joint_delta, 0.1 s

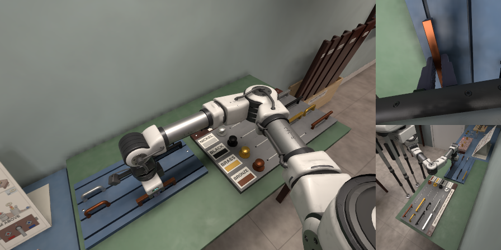R joints 32 87 -90 120 -92 91 -3, 614 196 50, 0 0 -100, 100 1 0, 12. Torso joints 625. Base. Camera 310 203 613, 63 -32 -71, -53 -85 -8

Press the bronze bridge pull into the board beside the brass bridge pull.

R500500500500500500500489 B500500500
